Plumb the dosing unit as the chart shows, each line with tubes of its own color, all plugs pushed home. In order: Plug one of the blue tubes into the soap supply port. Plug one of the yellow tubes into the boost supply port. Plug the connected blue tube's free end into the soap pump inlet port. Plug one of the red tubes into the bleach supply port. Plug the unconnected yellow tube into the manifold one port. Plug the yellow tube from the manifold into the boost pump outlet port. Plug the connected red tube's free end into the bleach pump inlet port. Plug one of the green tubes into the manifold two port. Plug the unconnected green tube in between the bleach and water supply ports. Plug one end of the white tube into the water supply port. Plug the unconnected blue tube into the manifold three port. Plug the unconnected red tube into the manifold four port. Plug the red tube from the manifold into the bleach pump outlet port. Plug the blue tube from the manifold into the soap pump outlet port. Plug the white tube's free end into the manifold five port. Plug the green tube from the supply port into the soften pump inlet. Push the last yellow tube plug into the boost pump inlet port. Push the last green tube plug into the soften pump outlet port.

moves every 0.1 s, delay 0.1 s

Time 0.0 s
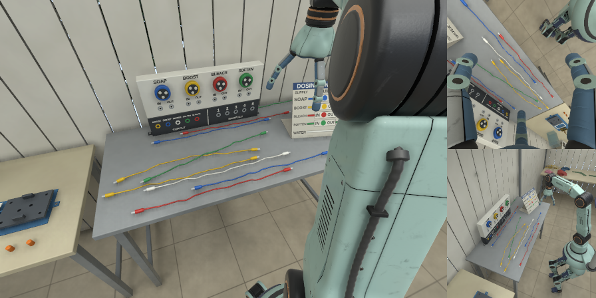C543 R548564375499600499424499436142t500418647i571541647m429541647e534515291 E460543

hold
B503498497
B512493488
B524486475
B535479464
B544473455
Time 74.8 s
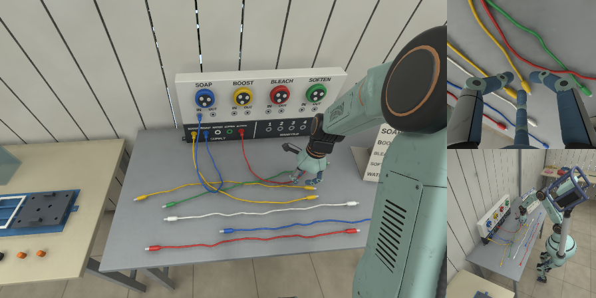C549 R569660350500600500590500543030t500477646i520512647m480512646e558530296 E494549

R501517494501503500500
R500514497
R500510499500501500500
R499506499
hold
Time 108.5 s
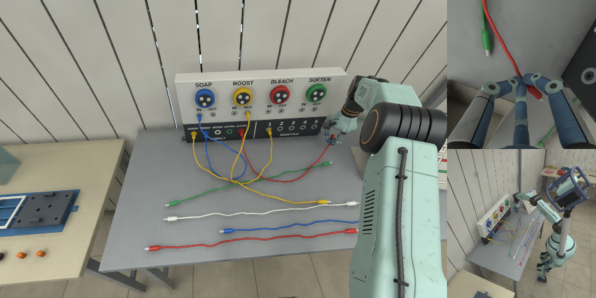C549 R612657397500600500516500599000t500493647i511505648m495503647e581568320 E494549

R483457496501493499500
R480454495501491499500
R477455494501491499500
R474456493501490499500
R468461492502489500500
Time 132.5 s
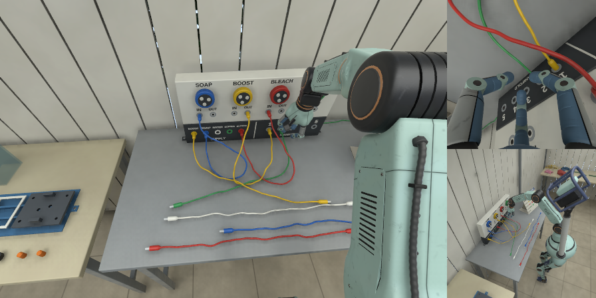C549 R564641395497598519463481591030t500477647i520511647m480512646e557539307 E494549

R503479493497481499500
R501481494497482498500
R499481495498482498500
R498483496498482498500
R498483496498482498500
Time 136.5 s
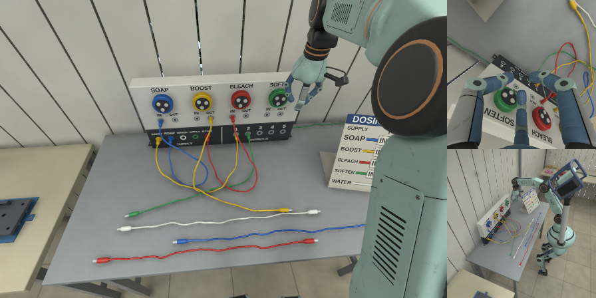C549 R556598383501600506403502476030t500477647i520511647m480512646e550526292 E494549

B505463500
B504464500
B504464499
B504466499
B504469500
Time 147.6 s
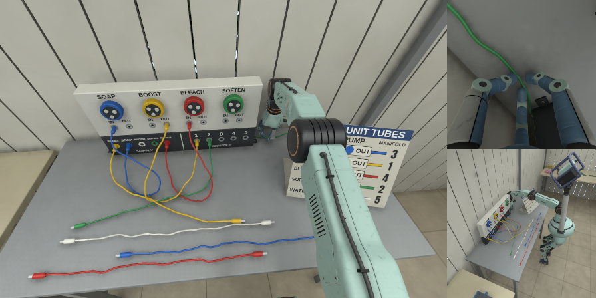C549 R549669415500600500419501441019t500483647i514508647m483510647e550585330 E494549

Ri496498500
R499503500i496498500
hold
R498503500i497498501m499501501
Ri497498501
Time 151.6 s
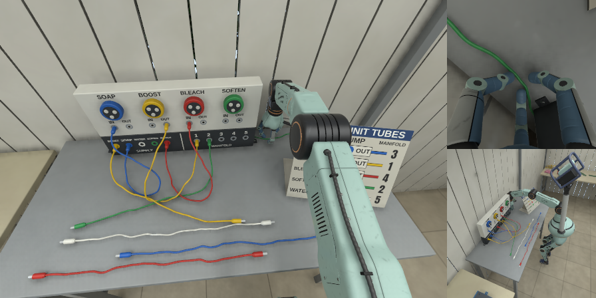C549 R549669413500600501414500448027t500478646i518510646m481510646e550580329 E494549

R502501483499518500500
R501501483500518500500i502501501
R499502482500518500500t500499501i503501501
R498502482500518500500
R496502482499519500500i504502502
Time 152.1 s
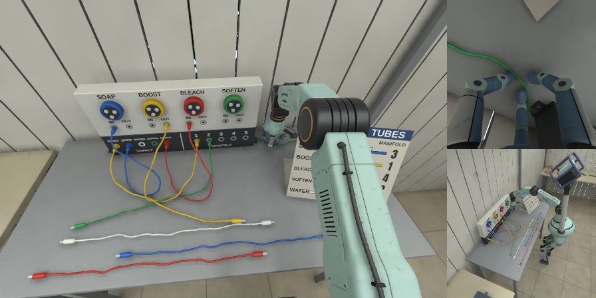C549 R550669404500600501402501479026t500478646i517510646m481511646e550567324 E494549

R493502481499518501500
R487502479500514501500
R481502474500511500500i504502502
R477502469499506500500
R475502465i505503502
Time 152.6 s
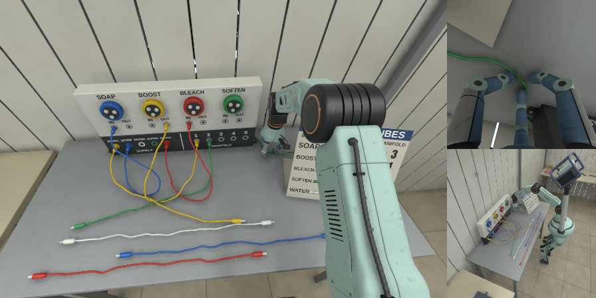C549 R546669393500600501401500510027t500478647i518510646m481511646e547557319 E494549

R478502462
R482503459
R488503457
R492503455i506503502
R496502455497500500500t500498500
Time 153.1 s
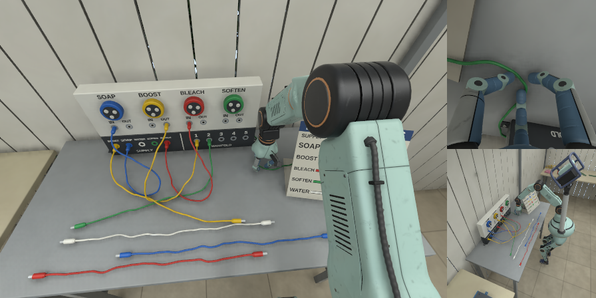C549 R535669371501600501401500514026t500479647i517511646m481510646e543544310 E494549

R499502458495500500500t500498501i507503503
R500502474t500498501i506502502m500501501
R500502490498499500500t500498501m500502501
R499503499
hold
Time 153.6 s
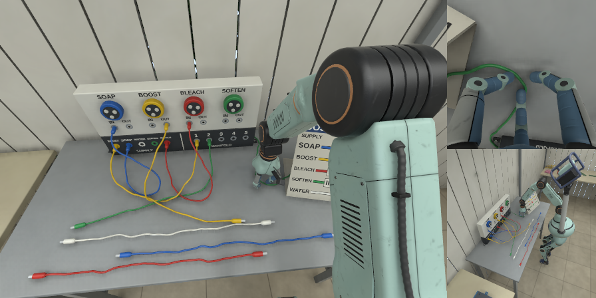C549 R535668354501600497401501514029t500478647i521512647m481510646e542537304 E494549

R500503497i503500501
R502502481498499500500
R505502464496499499500i502500501m500503501
R508502457495500499500t500499500
R511502456494500499500i500499500m499503501
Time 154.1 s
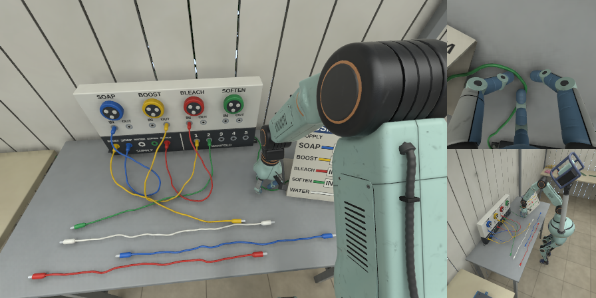C549 R536668347501600495401502514030t500478647i522512648m481510646e543534301 E494549

R514502457494499500500i498499499
R516502457495499500500i497499499
R518502459495500499500i497499499
R519502460
R518502464497499500500i497500499m498500502
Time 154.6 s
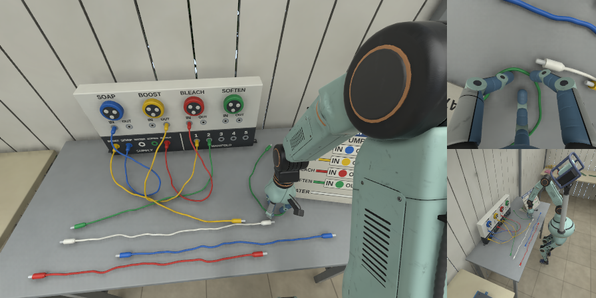C549 R542668326501599488401503514030t500477647i521511647m482512646e546527293 E494549

R515503470
R513503475t500501500
R509503481i499500500m497500502
R505503489m497500502
R502503496m497500502
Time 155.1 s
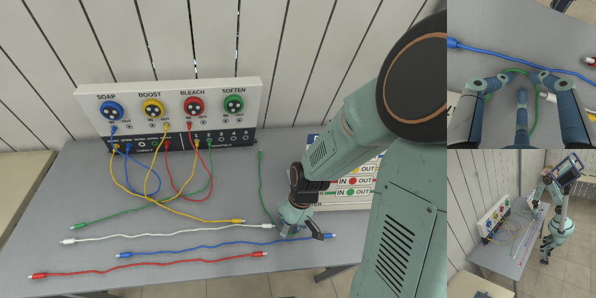C549 R551667309501599486401503513028t500478647i519511647m482512646e550523288 E494549

R501503499i500499500m497500502
hold
hold
R501498501
R500491502m496500502
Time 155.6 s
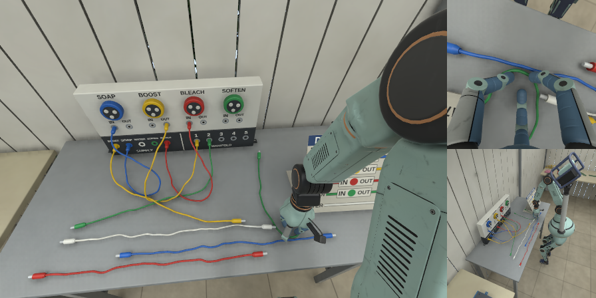C549 R551667307501599485401503513028t500478647i519511647m482511646e550523287 E494549

R498482506500501499500m498500501
R495475510m501500499
R490469516501503500500m502500499
R485466523502507501500m502500499
R481465528503510500500
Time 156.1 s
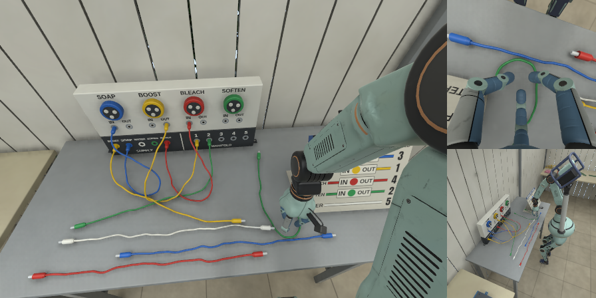C549 R550659310502599485401504515029t500478647i519511647m479511648e549518278 E494549

R478466531504511500500
R477469532504512500500
R476470533505512500500
R476469533505512500500
R477470531504511500500
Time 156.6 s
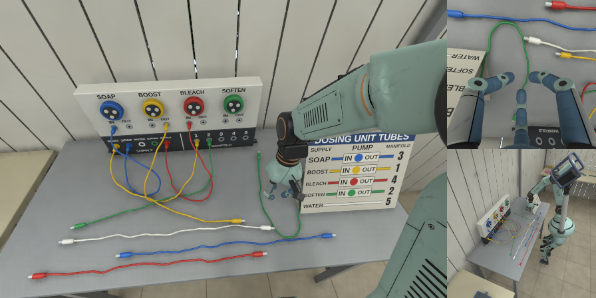C549 R537639329500600493407503536028t500478647i519511647m480511647e546515271 E494549

R479473529503509500500
R482477526503506500500
R488485517502504500500
R495494507
hold
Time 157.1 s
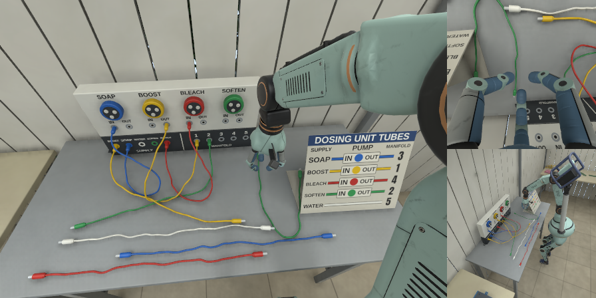C549 R527625343501600499413501550028t500478647i519511647m480511647e544516272 E494549

hold
R502497509t500499500i501501500
R504494520
R506492531500504500500
R508492537500509500500
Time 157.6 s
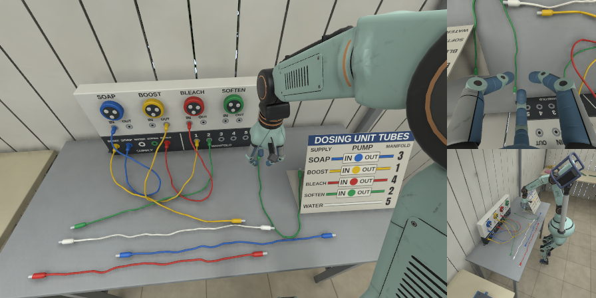C549 R527624347500600499414501550029t500478647i520511647m480511647e544517275 E494549

R508498539500513500500
R508506539501516500500
R507518532501517500500
R505527524501517500500
R504533519501518500500
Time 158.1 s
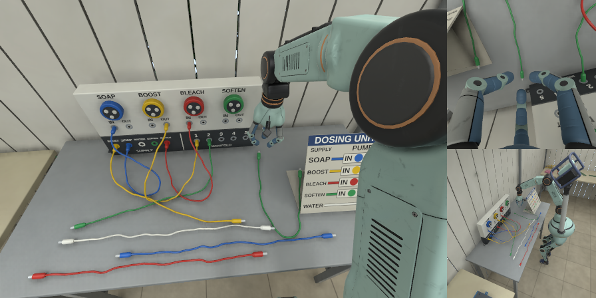C549 R531625367500600498429501570030t500477647i520512647m480511647e543525290 E494549

R503536516502518501500
R503539515502517501500
R503540515501516500500
R503538513501512500500
R502534511501508500500
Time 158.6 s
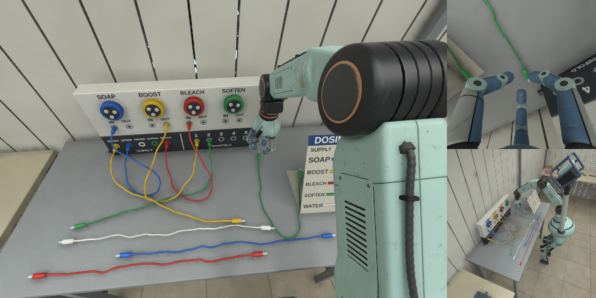C549 R533645376499600500455500589030t500477647i520512647m480511647e543536303 E494549

R501527507
R501520503
R501511501
R500503500
hold
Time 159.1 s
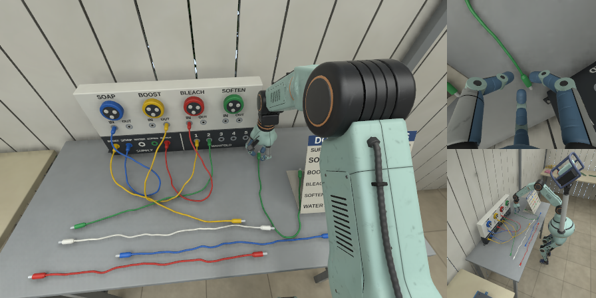C549 R534659380500600500461500592030t500477647i520512647m480511647e543544310 E494549

hold
R502507497t500497500i503501500m497502500
R504515495499501500500
R503518495i502501500
R502517496500501499500
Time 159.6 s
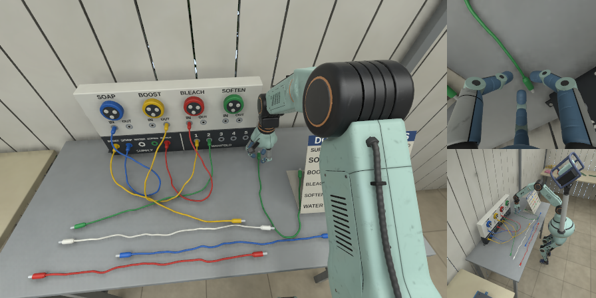C549 R534662379500600500462500592034t500475647i522512647m479512647e543545311 E494549

R501514497
R500510499
R500506499
hold
hold
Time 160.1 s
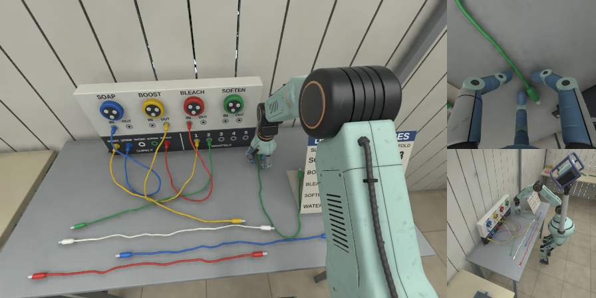C549 R535668377500600500463500593036t500474647i522513647m478513647e543547313 E494549

hold
R500501501t500506500i495497500m505497500
hold
R500502500t500506500i495497500m506497500
Rt500506500i495497500m506497500
R500503500t500505500i495498500m505497500
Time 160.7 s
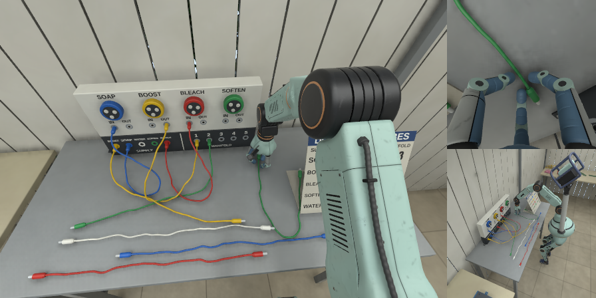C549 R535668377500600500463500593025t500480647i518510647m482510647e542547313 E494549

Rt500506500i495498500m505497500
R500503501t500505500i495498500m505497500
Rt500505500i495497500m505497500
R500503501t500505500i495497500m505497500
R501503501t500506500i495497500m505497500
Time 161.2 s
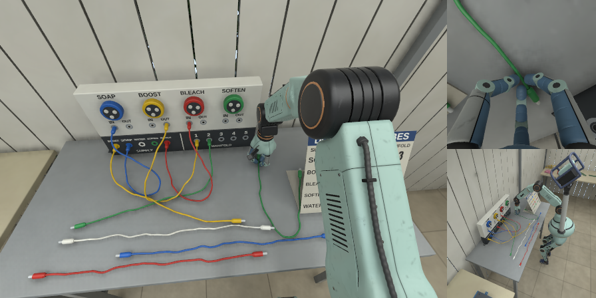C549 R535668378500600500463500593010t500488647i512507647m489506647e542548313 E494549

R501503502t500507499i494497499m506497499
Rt500508499i497499499m507496499
Rt500503498m508496498
R500504502m508496498
R500502501t500507497i492496496m507496496
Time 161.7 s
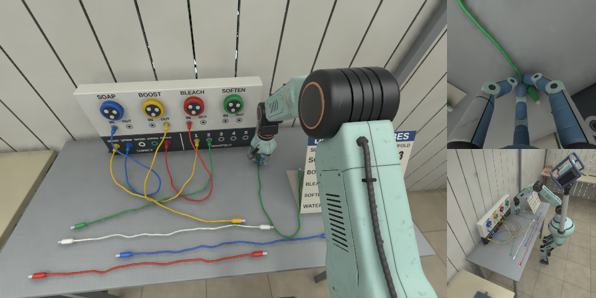C549 R535668379500600500463500593004t500492648i512506648m493504649e543548313 E494549

R500500500t500513495i485493493m513494492
R500495500t500517492i479490488m518491487
R500490500t500516491i478489487m518491487
R500485499m518490487
R500484499
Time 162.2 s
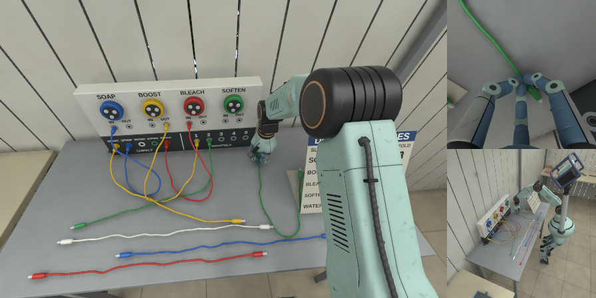C549 R535666379500600500463500593000t500494648i511505648m495502648e543547312 E494549

R500489500
hold
hold
hold
hold
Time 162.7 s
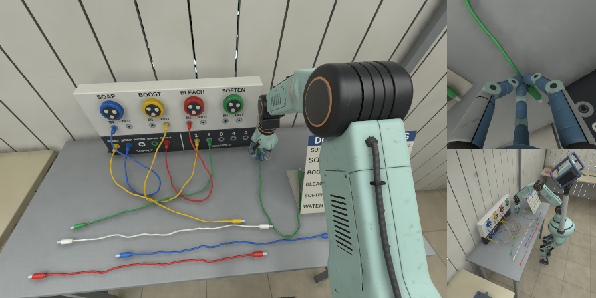C549 R535662378500600500463500593000t500494648i511506648m495503648e543544311 E494549

R500491500
R500481500
R500471500
R500465499
R500458500
